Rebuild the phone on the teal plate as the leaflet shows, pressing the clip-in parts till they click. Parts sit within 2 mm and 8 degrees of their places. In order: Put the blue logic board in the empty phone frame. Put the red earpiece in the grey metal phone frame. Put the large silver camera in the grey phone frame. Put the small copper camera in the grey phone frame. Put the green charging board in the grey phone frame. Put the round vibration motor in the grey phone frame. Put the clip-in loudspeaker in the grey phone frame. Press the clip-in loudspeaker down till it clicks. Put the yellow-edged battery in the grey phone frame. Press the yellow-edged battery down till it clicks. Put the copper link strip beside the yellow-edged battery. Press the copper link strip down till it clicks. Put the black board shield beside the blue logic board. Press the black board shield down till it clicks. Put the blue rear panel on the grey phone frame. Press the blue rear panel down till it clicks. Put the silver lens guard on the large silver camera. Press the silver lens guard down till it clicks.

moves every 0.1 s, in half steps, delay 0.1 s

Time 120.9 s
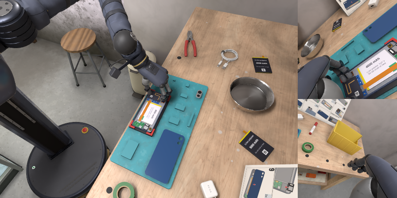C555 R407583279500600500566500425096t515488623i521606624m504606625r487607622l472604602e342531233 L498643354500600500410501543039t515481625i524426626m506426625r490460566l479461560e446574437

hold
Lt500499500
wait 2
L500496500
L496494501
L483494508
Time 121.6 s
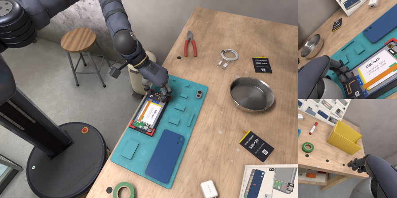C555 R407583279500600500566500425096t515488623i521606624m504606625r487607622l472604602e342531233 L498642354500600500410500543039t515480625i524426626m506426625r490460566l479461560e446574437

L470496515
L468500513
L476504511
L487508505
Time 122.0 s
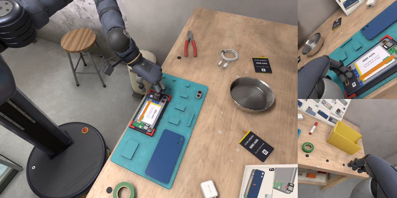C555 R407583279500600500566500425096t515488623i521606624m504606625r487607622l472604602e342531233 L492642356501600500410501543039t515480625i524426626m506426625r490460566l479461560e442573440

L496512501500500502500
L500514500
L500518502
L498524502
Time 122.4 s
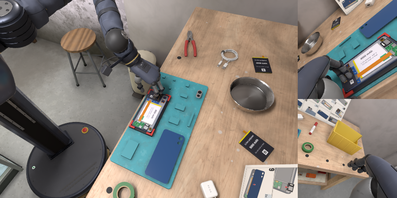C555 R407583279500600500566500425096t515488623i521606624m504606625r487607622l472604602e342531233 L491644356501600499410502543038t515480625i524427625m506427624r490460566l479461560e442572440

L498526502
hold
L498524502i500498501m501498502
hold
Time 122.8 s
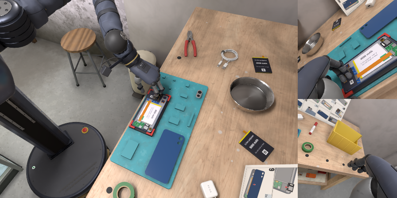C555 R407583279500600500566500425096t515488623i521606624m504606625r487607622l472604602e342531233 L491644356503600498410503543037t515480625i523428625m506428624r490460566l479461560e442573440

Li500497501m501497502
hold
L498520502i501496501m501496502
L498508502
L500496500t500505500i501491501m501491502
